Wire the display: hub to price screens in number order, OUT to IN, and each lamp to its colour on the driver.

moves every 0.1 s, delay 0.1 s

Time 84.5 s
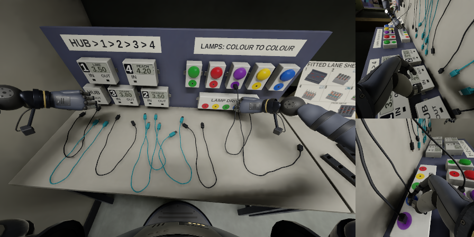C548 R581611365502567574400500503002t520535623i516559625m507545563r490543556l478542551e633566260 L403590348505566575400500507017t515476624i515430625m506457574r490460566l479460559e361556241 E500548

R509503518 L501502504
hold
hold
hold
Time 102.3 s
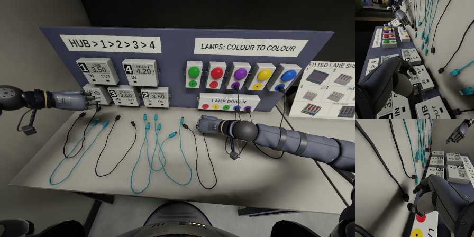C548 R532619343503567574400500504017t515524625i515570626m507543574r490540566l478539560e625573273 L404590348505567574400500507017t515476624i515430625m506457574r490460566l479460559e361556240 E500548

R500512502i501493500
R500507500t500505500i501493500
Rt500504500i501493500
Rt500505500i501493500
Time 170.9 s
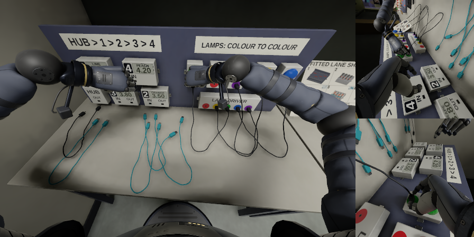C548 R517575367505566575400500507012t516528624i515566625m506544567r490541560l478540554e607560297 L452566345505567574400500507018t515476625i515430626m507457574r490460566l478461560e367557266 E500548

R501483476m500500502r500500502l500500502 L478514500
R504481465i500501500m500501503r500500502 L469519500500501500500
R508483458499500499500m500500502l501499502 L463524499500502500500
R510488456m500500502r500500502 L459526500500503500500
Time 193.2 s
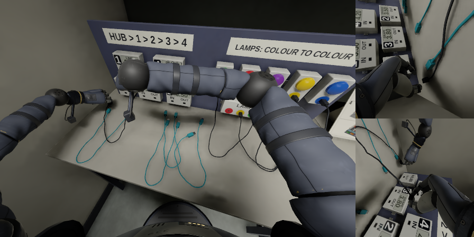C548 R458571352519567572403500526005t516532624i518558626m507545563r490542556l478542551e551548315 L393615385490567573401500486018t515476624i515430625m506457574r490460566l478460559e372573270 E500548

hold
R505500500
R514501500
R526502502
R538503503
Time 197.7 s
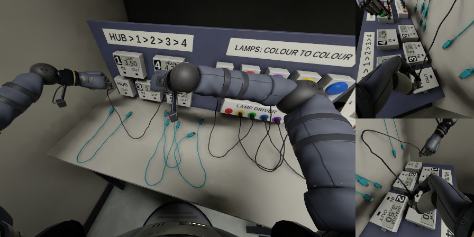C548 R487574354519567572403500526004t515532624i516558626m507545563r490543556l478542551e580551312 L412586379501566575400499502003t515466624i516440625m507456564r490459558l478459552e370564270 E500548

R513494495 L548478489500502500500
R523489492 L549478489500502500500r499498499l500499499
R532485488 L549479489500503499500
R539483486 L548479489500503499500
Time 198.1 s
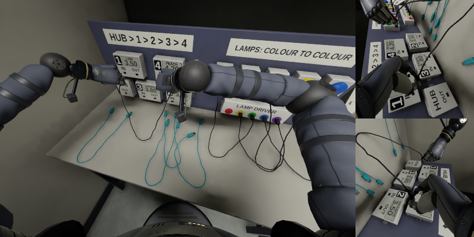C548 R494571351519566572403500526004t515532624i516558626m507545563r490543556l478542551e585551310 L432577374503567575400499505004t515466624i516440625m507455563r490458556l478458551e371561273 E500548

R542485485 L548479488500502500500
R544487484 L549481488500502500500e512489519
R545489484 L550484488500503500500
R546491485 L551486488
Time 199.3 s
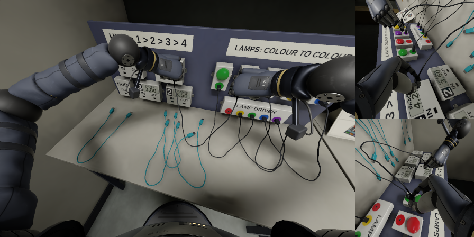C548 R553563332519567572403500526004t515532624i517558626m507545563r490543556l478542551e633551260 L499564359511567573401500515004t515466624i516440625m507455563r489457556l478458551e397552301 E500548

R547501486 L552500487
R547502486 L551500487500502500500
R547501487 L551500488501503499500
R547501487 L551500488
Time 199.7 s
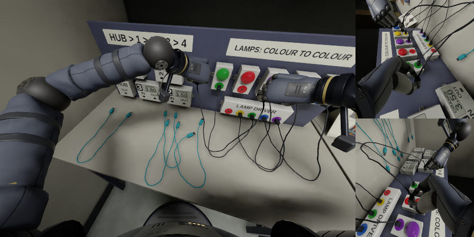C548 R573563326519567572403500526004t515532624i517558626m507545563r490543556l478542551e638551233 L521564354513567573402499518004t515466624i516440625m507455563r489457556l478458551e414548310 E500548

R546501486e494503455 L552500488500502500500
R544501486e493506462 L552503488500502500500
R541501487 L550509488500502500500
R533501491 L545520489500503500500
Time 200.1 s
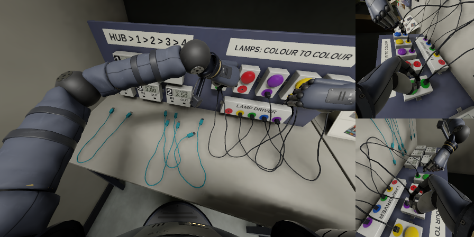C548 R593563320519567572403500526004t515532624i517558626m507545563r490543556l478542551e635552213 L544565349515567573402500521004t515466624i516440625m507455563r489457556l478458550e434547315 E500548

R523501493 L539531491
R512501497 L528541493501502499500e522520500
R504500499 L518548495500502499500
L510551498500502499500
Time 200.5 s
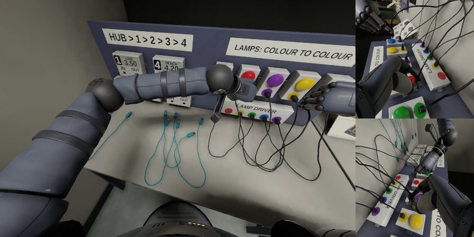C548 R601564317519567572403500526004t515532624i517558626m507545563r490543556l478542551e633553206 L559579345518567573403499524004t515466624i516440625m507455563r489457556l478458550e448552315 E500548

Rt503516495 L505552500
L504552503500501500500
L505548506
L506536511
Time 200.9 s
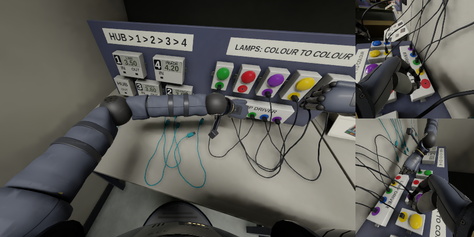C548 R602563317519567572403500526005t516532624i517558626m507545563r490543556l478542551e634553206 L563602346519567572403500526004t515466624i516440625m507455563r489457556l478458550e451566314 E500548

L505522514
L503509511
hold
hold
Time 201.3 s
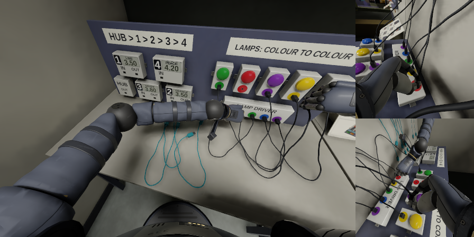C548 R601563317519567572403500526005t516532624i517558626m507545563r490543556l478542551e634553206 L564610350519567572403500526004t515466624i516440625m507455563r489457556l478458550e454572313 E500548

hold
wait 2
L500500502500502500500
L500500504500503500500
L501500506500502500500
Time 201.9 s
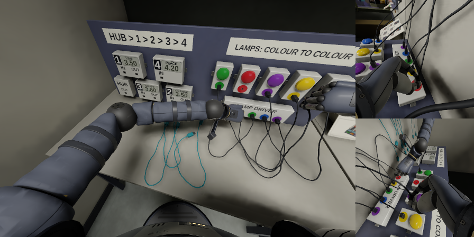C548 R601563317519567572403500526005t516532624i517558626m507545563r490543556l478542551e634553206 L564610351520567572404500527004t515466624i516440625m507455563r489457556l478458550e454571313 E500548

L501500505500501500500
L501500505
L501500505
L500499505
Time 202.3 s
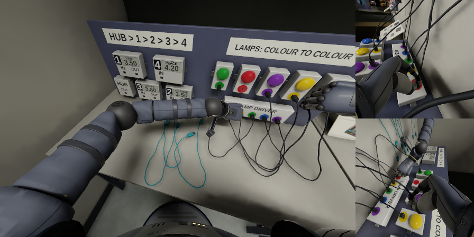C548 R601563317519567572403500526005t516532624i517558626m507545563r490543556l478542551e634553206 L565610353521567571404500529004t515466624i516441625m507455563r489457556l478458550e454570313 E500548

L499500506
L499501506
hold
hold
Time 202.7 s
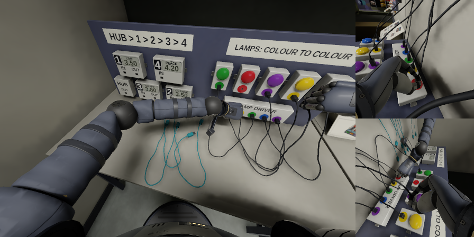C548 R601563318519567572403500526005t516532624i517558626m507545563r490543556l478542551e634553207 L565610354522567571404500529003t516466624i516441625m507455563r489457556l478458550e455570313 E500548

L499501508t501474490i505524490r500500501l501500501
L499501510t502465483i506532483
L499502512i507533482
L499502513t502465482r500500499
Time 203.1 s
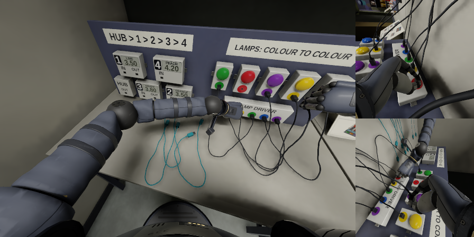C548 R601563318519567572403500526005t516532624i517558626m507545563r490543556l478542551e634553207 L565610355522567571404500529002t517465624i516441625m507455563r490457557l478458551e455570314 E500548

L498502514t502466483e501495500
L498503516e501495500
L497504518e501497500
L497504519e501497500
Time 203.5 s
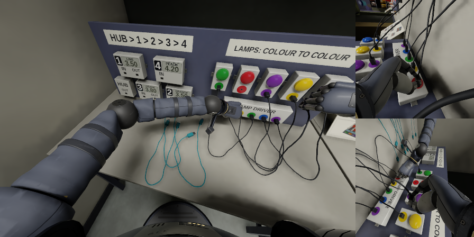C548 R601564318519567572403500526005t516532624i517558626m507545563r490543556l478542551e634553207 L565610357522567571405500530002t518464624i516440625m507455563r490457556l478458551e455569314 E500548

L497503519
L497503521
hold
hold
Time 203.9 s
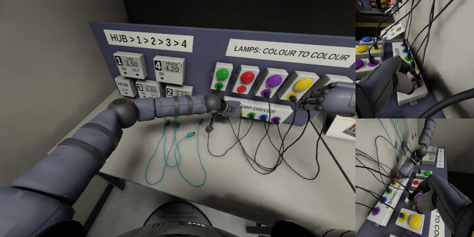C548 R602563318519567572403500526005t516532624i517558626m507545563r490543556l478542551e634553208 L566611358523567570405500531002t519465624i517441625m507455563r490457556l478458551e456568315 E500548

L497503514
L498503507
L498502501
L499501496
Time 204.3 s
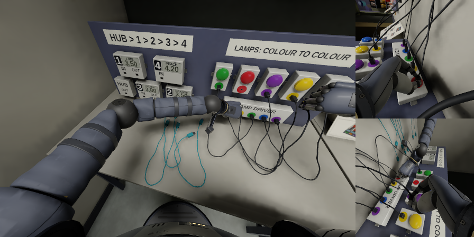C548 R601564318519567572403500526005t516532624i517558626m507545563r490543556l478542551e633553207 L565611356522567571405500530002t518465624i516440625m507455563r490457556l478458551e455568314 E500548

L499501496
Lt504466483i507534482m500500499l500500499
hold
hold
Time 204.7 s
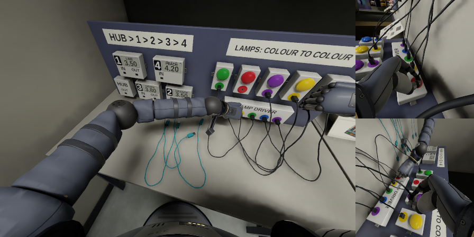C548 R601564317519567572403500526005t516532624i517558626m507545563r490543556l478542551e633553206 L565611355522567571404500529002t516465624i516440625m507455563r490457556l478458551e455569313 E500548

L499499500
hold
Rt501516495
L500500499
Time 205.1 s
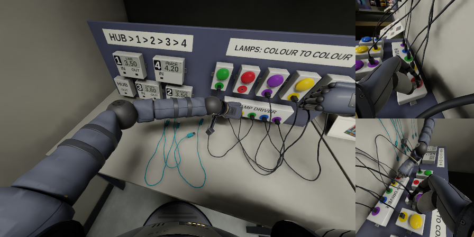C548 R601564317519567572403500526005t516532624i517558626m507545563r490543556l478542551e633553206 L565611355521567571404500529002t516465624i516440625m507455562r490457556l478458550e455569313 E500548

L499500500
Lt506466483
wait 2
Lt506467484i507533483
Lt503483494i503517494
Lt500501500i500500501
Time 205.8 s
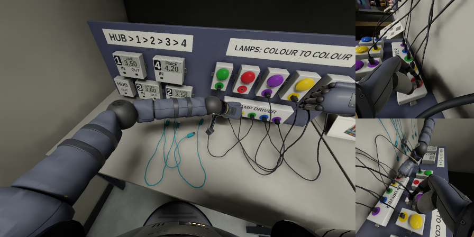C548 R601564317519567572403500526005t516532624i517558626m507545563r490543556l478542551e633553206 L565611355521567571404500529002t516465624i516440625m507455562r490457556l478458550e455569313 E500548

Lt500502500i500499500
L500500500t500503500i500498500
Lt500503500i500497499
Lt500505500i500496499m500501503r500502502l500501502
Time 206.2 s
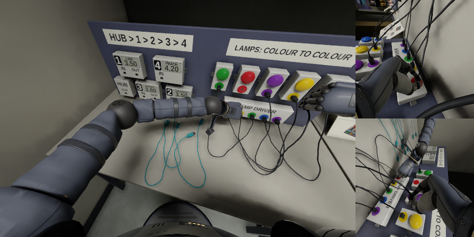C548 R601564317519567572403500526005t516532624i517558626m507545563r490543556l478542551e633553206 L565611355521567571404500529007t516468624i516437626m507455562r490457556l478458550e455569313 E500548

Lm500501504r500501504l500501503
Li499499500m500501509r500503505l501502506
L499494495t499505500i499496500m500501507r500501506l501501503
L496487489m500502504r500500504
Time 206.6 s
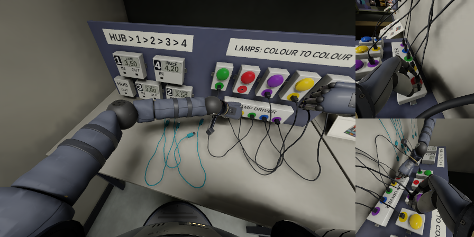C548 R601564317519567572403500526005t516532624i517558626m507545563r490543556l478542551e634553206 L565611355521567571404500529012t516472624i515434625m507457569r490460560l478460555e455569313 E500548

L491476483i500497500m499500502r500500504l500500502
L485467478m499500502r500500502
L481461476r500500502
L477459475500499500500m500499502l500500502
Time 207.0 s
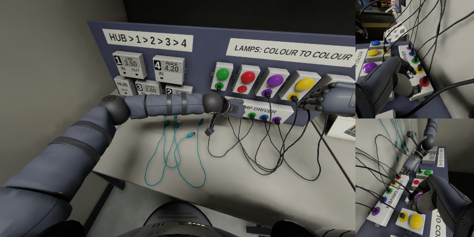C548 R601564317519567572403500526005t516532624i517558626m507545563r490543556l478542551e633553206 L560599347521567571404500529017t515476624i515430625m506458573r490460565l478460557e449566314 E500548

R496501503 L474459476r500500501
R489503507 L471459477l501500501
R480506514 L466462482l501500501
R472509521 L460466487500499500500e465475496
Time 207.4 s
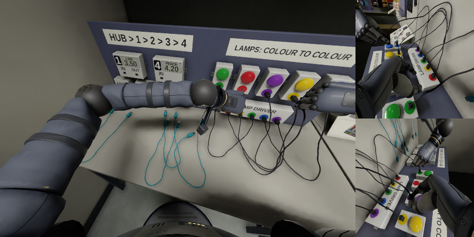C548 R598565320519567572403500526005t516532624i517558626m507545563r490543556l478542551e634553208 L549582337521566572404500528018t515476624i515430625m506457574r490460566l478460559e439557315 E500548

R465511525e508497536 L454472496l500501501e458479493
R462512528 L450478504
R461512529 L448486512499499501500
R461513530 L448493517
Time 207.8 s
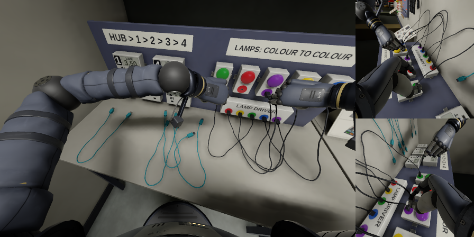C548 R584570331519567572403500526004t516532624i517558626m507545563r490543556l478542551e637551223 L529570336520566572404500527018t515476624i515430625m506457574r490460566l478461560e420549312 E500548

R465512531 L450495519
R470511531 L452496518
R479508527 L460495513500499500500
R490504522 L470494507
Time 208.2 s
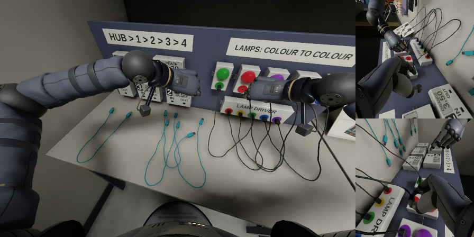C548 R569575344519567572403500526004t516532624i517558626m507545563r490543556l478542551e637553245 L507568343519567572404500526018t515476624i515430625m506457574r490460566l478461560e401549304 E500548

R498501514 L483495503
R501500506
R501500501
L500500500
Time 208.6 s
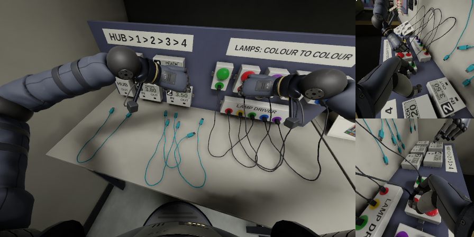C548 R568575349519567572403500526004t516532624i517558626m507545563r490543556l478542551e635554253 L501567345519566572403500526018t515476624i515430625m506457574r490460566l478461560e394550300 E500548

hold
hold
hold
hold
R498500502
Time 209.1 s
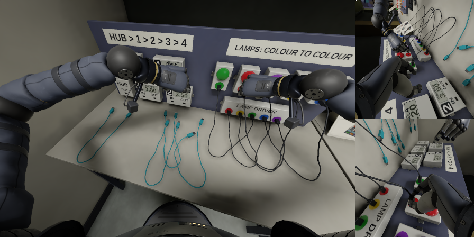C548 R568575349519567572403500526004t516532624i517558626m507545563r490543556l478542551e636554253 L501567345519567572403500526018t515476624i515430625m506457574r490460566l478461560e394550300 E500548

R497499504
R499499506
R501500506
R502500505
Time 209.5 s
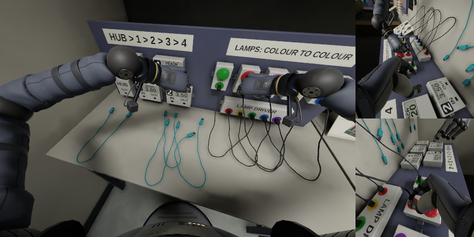C548 R568575351519567572403500526004t516532624i517558626m507545563r490543556l478542551e635555255 L501567345519567572403500526018t515476624i515430625m506457574r490460566l478461560e394549300 E500548

R502500504
R502500504
R503500505
hold
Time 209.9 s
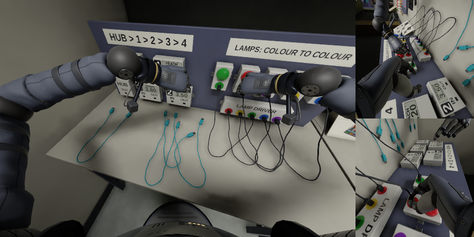C548 R568575353519567572403500526004t516532624i517558626m507545563r490543556l478542551e635555256 L501566345519566572403500526018t515476624i515430625m506457574r490460566l478461560e394550300 E500548

hold
R503501506t502520493i503480492
R505501508t503531486i505470484m500500501
R506501509t503535483i505466481
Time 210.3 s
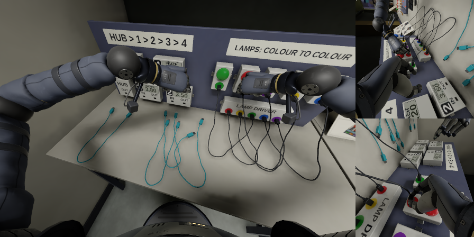C548 R568575354519567572403500526004t517532624i519558626m507545563r490543556l478542551e635555257 L501566345519566572403500526018t515476624i515430625m506457574r490460566l478461560e395550300 E500548

R506502510i505465480
R508502511m500500499e500497502
R510503513
R511503514
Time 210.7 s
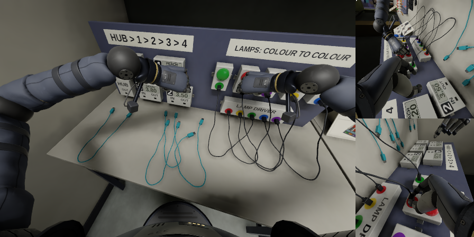C548 R569575355518567572403500525003t518534623i516558625m507545563r490543556l478542551e635555258 L501567345519566572403500526018t515476624i515430625m506457574r490460566l478461560e395550301 E500548

R512504515
R512503515
R513503516
R513503516
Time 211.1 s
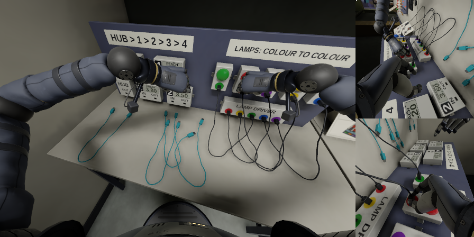C548 R570576357517568571403500524003t519533623i516558625m507545563r490543556l478542551e635555259 L501567345519566573403500526018t515476624i515430625m506457574r490460566l478461560e395550301 E500548

hold
hold
R509503510
R505502504
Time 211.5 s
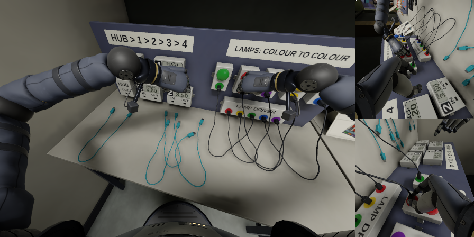C548 R570576357517568571403500524003t519534623i516558625m507545563r490543556l478542551e635555259 L501566345519566573403500526018t515476624i515430625m506457574r490460566l478461560e395550301 E500548

R502502500
R499501495 L502501502
R499501495
hold
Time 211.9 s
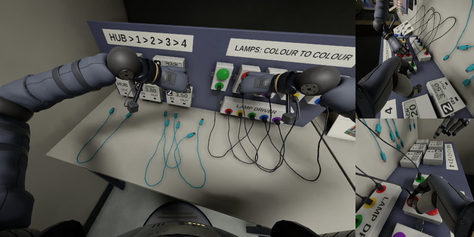C548 R569576354519567572403500525003t516533624i516558625m507545563r490543556l478542551e635555256 L501567345519567572403500526018t515476624i515430625m506457574r490460566l478461560e394550299 E500548

hold
hold
R500499499500500500500
hold
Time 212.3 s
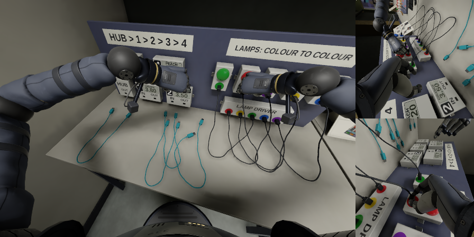C548 R569576354519567572403500526003t516533624i516558625m507545563r490543556l478542551e635555256 L501567345519567572403500526018t515476624i515430625m506457574r490460566l478461560e394550299 E500548

hold
Rt506534484i508464480
R500499499
hold
R500500499
hold
Ri507466481
Rt502517494i503483493
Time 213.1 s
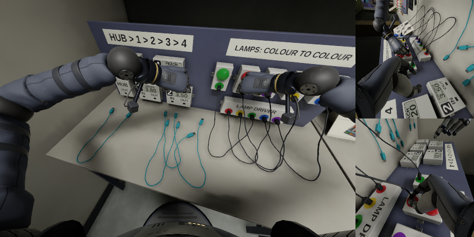C548 R569576354519567572403500526003t516533624i516558626m507545562r490543556l478542551e635555256 L501567345519567572403500526018t515476624i515430625m506457574r490460566l478461560e394550299 E500548

Rt500499500i500501500
Rt500498500i500501500
Rt500497500i500502500
Rt501497500i500503500
Rt500496500i499506499m500499503r500499502l500499502
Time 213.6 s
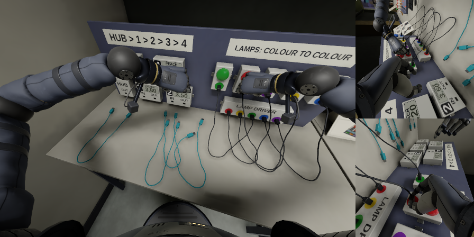C548 R569576354519567572403500526008t516530624i516561626m507545562r490543556l478542551e635555256 L501567345519567572403500526018t515476624i515430625m506457574r490460566l478461560e394550300 E500548

Rt499498500m500499504r500498504l500499503
Rt499500501i500502500m500499508r500498507l501498505
R499495496t499496500i500505500l501499503 L497505502
R497489488 L493513505
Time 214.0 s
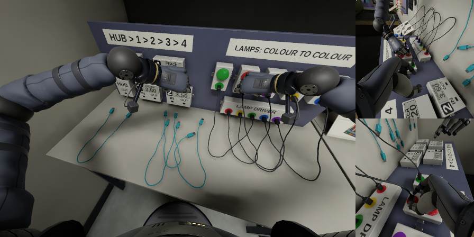C548 R569576354519567572403500526012t516527624i515566625m507544569r490541562l478540555e635555256 L501567345519566572403500526018t515476624i515430625m506457574r490460566l478461560e394550300 E500548

R497484477m500500502r500500502l500500502 L488525509500498500500
R498480466t500499500m499500502r500500502 L484535513500494500500
R500483458m499500502 L481542515500492500500
R501488455m500500502r500500502l500500501 L480545516500492500500
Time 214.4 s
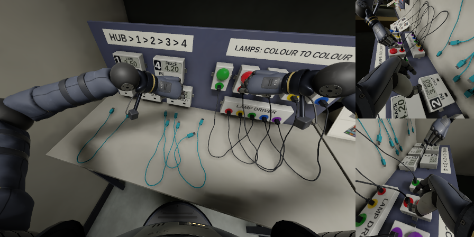C548 R568569342519566572403500526018t515524624i515570625m506544572r490541565l478540558e636553250 L495579350515567573402500520018t515476624i515430625m506457574r490460566l478461560e391555297 E500548

R502493460m500500502 L479546517500491500500
R502496470l501500501 L479547517500491500500
R501498483 L480547517500491500500
Rl501499501 L483546516500492500500
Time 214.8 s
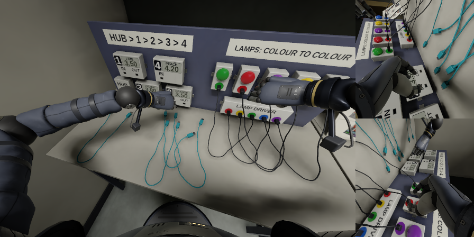C548 R569566327519566572403500526018t515524624i515570625m506543574r490541566l478540559e638551236 L486599357505567574400500507018t515476624i515430625m506457574r490460566l478461560e388566293 E500548

L487539514501494500500
L493529509
L498516504
R501500499 L499506502
